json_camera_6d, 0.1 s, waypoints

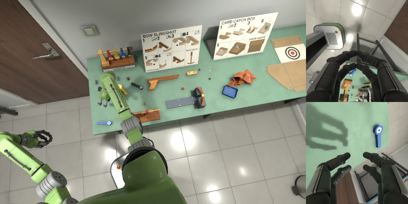R -329 -3 1149, -31 51 80, -25 77 -59, 30, tips 18 -23 146, 18 23 147, -18 23 147, -18 -23 147. L -638 221 1016, 24 15 96, -46 -85 25, 0, tips 19 6 146, 18 -7 146, -18 -8 146, -18 4 146. Base. Camera 2052, 0 -28 -96
{"right": {"position": [-0.329, -0.003, 1.149], "rotation": [0.918, 0.379, 0.112, -0.247, 0.771, -0.587], "gripper": 0.030, "thumb": [0.018, -0.023, 0.146], "index": [0.018, 0.023, 0.147], "middle": [-0.018, 0.023, 0.147], "ring": [-0.018, -0.023, 0.147]}, "left": {"position": [-0.638, 0.221, 1.016], "rotation": [-0.856, 0.501, 0.131, -0.461, -0.852, 0.250], "gripper": 0.000, "thumb": [0.019, 0.006, 0.146], "index": [0.018, -0.007, 0.146], "middle": [-0.018, -0.008, 0.146], "ring": [-0.018, 0.004, 0.146]}, "base": [0.000, 0.000, 0.000]}

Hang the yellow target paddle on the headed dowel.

{"right": {"position": [-0.309, -0.029, 1.167], "rotation": [0.884, 0.468, 0.004, -0.400, 0.759, -0.514], "gripper": 0.029, "thumb": [0.018, -0.023, 0.146], "index": [0.018, 0.023, 0.147], "middle": [-0.018, 0.023, 0.147], "ring": [-0.018, -0.023, 0.147]}, "left": {"position": [-0.638, 0.221, 1.017], "rotation": [-0.851, 0.510, 0.125, -0.471, -0.846, 0.250], "gripper": 0.000, "thumb": [0.019, 0.003, 0.145], "index": [0.018, -0.003, 0.145], "middle": [-0.018, -0.005, 0.144], "ring": [-0.018, 0.000, 0.144]}, "base": [0.000, 0.000, 0.000]}
